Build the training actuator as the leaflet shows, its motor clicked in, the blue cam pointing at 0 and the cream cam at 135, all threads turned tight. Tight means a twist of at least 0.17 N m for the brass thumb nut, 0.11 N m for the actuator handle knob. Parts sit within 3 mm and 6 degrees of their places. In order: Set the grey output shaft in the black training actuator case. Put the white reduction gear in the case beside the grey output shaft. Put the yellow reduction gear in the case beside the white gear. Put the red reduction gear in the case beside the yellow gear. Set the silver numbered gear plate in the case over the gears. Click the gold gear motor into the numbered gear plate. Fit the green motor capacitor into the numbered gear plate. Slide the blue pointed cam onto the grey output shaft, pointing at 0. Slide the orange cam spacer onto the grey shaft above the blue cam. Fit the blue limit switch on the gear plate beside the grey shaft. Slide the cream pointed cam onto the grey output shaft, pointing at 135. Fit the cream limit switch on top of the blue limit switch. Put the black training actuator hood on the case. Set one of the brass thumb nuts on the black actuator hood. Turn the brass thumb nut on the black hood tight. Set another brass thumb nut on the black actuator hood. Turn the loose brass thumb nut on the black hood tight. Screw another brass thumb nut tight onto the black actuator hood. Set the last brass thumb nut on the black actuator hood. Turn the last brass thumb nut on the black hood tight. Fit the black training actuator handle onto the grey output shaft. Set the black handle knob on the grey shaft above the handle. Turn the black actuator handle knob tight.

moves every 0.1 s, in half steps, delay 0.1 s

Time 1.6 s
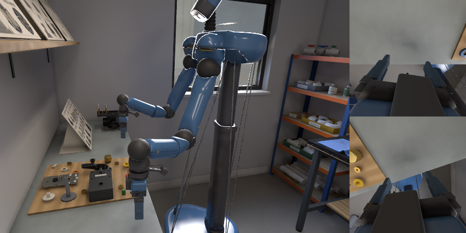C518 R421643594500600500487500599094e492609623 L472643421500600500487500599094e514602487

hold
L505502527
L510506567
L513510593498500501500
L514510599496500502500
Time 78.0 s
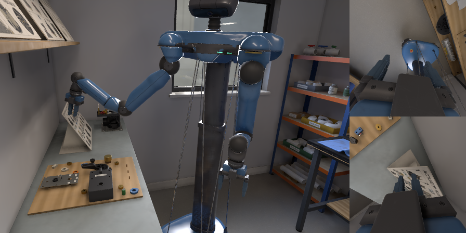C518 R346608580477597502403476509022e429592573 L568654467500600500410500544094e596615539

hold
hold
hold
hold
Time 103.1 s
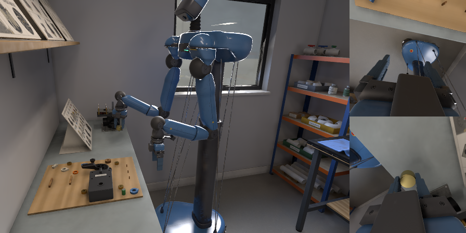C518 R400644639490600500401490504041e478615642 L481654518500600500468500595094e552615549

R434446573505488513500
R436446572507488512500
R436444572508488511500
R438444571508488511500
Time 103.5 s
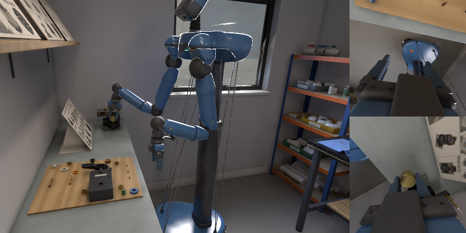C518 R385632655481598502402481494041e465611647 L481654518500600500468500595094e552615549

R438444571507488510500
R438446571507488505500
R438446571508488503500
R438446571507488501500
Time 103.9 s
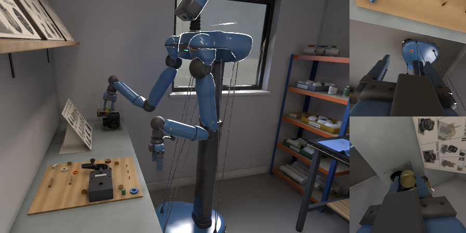C518 R371620671476597505404477484041e451603654 L481654518500600500468500595094e552615549

R441448572507486496500
R441452572504486491500
R442466571501486486500
R447486566499488480500
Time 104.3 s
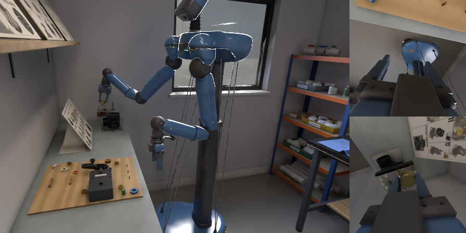C518 R358610688480598506405483473041e434588664 L481654518500600500468500595094e552614549

R464524544496492480500
R486554521495498482500
R498560505495500487500
R500546500495500491500
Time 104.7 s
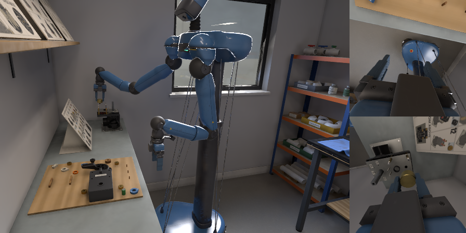C518 R351617696495600502405496469041e427578668 L481654518500600500468500595094e552615549

R502530499497500495500
R504520498500500496500
R502512499
R500506500499500498500
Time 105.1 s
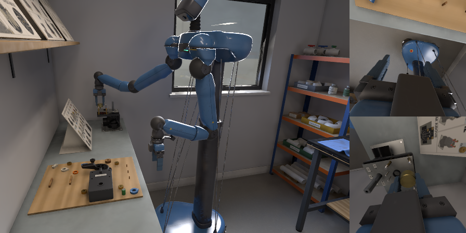C518 R352623696499600500405500468041e426576668 L481654518500600500468500595094e552615549

R500502500
hold
R502498499
hold
hold
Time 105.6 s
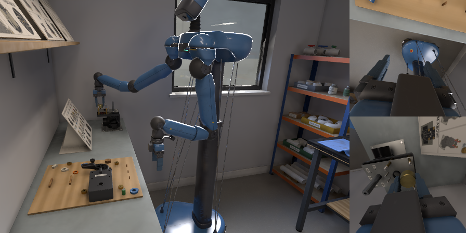C518 R352624696500600500405500468041e426576669 L481654518500600500468500595094e552615549

R501502497
R501506497
R501510497
R499510498
R500510500
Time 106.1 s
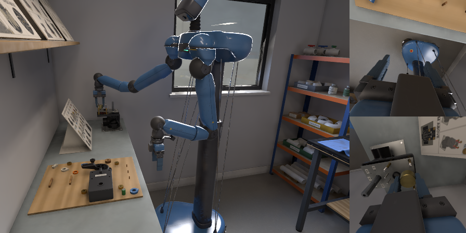C518 R352626696500600500405500468041e426576668 L481654518500600500468500595094e552615549

R500510500
hold
hold
hold
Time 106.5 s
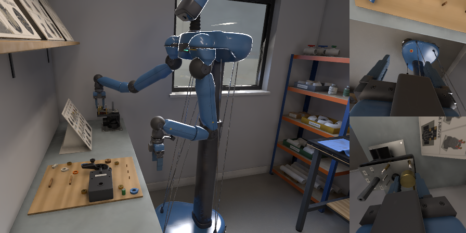C518 R351628696500600500405500468041e426576668 L481654518500600500468500595094e552615549

hold
hold
R502498499
hold
R502498499
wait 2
R500506500
R500514500
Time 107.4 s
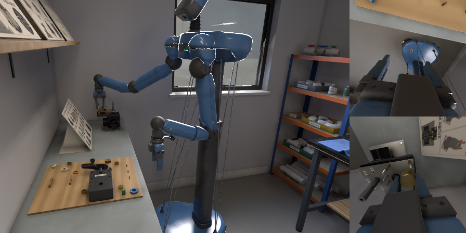C518 R352628695500600500405500468041e427577668 L481654518500600500468500595094e552615549

R502518499
R502518499
R502520499
R502528499
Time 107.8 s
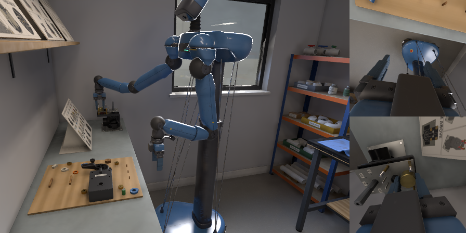C518 R352630695499600500405499468041e427577668 L481654518500600500468500595094e552614549

R502538499
R502544499
R503546501
hold
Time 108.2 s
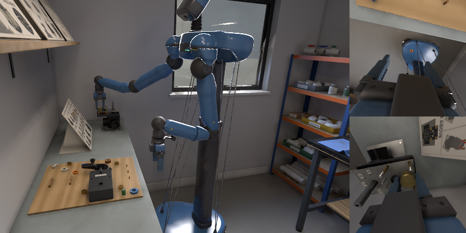C518 R352631695498600501405499469041e426576668 L482654518499600500468500595094e553614549

hold
R502530499
R502518499
R502504499
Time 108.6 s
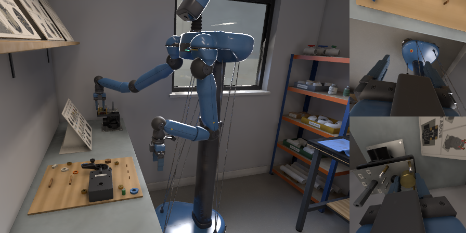C518 R351631695499600501405499469041e427577668 L482654518500600500468500595094e552615549

R502492499
R502490499
R502490499
hold
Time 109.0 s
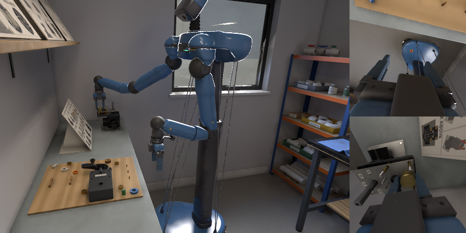C518 R351630695500600500405500468041e427577668 L481654518500600500468500595094e552615549

hold
hold
R502502499
R502504499
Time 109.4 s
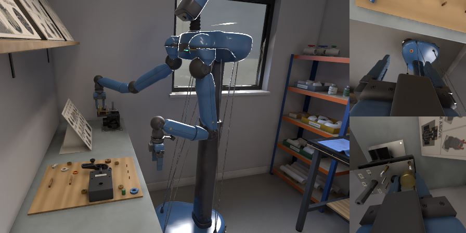C518 R352630695500600500405499469041e427577668 L481654518500600500468500595094e552615549

R502502499
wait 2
R502500499499500498510
R502500499499500498509
hold
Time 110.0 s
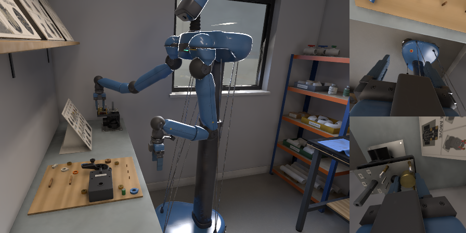C518 R352630695499600500405499468041e427577668 L481654518500600500468500595094e552614549

hold
hold
hold
hold
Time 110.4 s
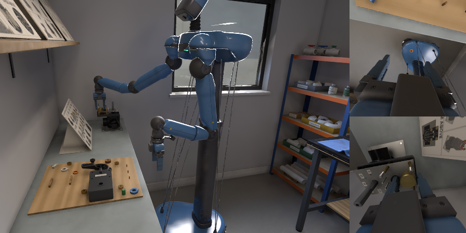C518 R352631695500600500405500468050e427577668 L481654518500600500468500595094e552615549

hold
R501482502
R501460497500502500482
R504438482500506500500
R510432463500514500500
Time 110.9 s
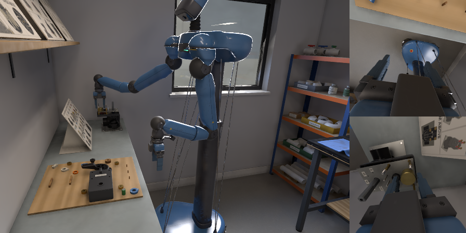C518 R352625695500600500405500470050e427577668 L481654518500600500468500595094e552615549

R516460435501530502500
R520494413500546504500
R523514402500550509500
R522520400500550513500
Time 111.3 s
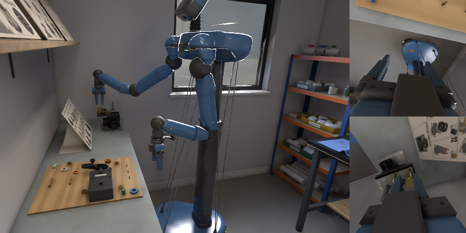C518 R355618679497600501400497496032e432587658 L481654518500600500468500595094e552615549

R520522401497550511500
R521522403493548508500
R523522402494548505500
R525522401492548502500
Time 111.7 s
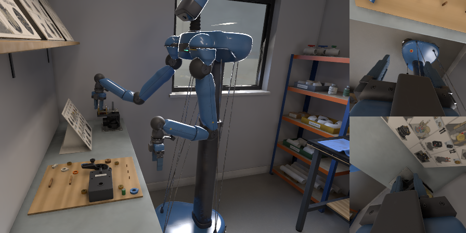C518 R360623657489599501406489533032e441597647 L481654518500600500468500595094e552615549

R525522401491548500500
R525522401492548497500
R523522402493548495500
R524522404493550495500
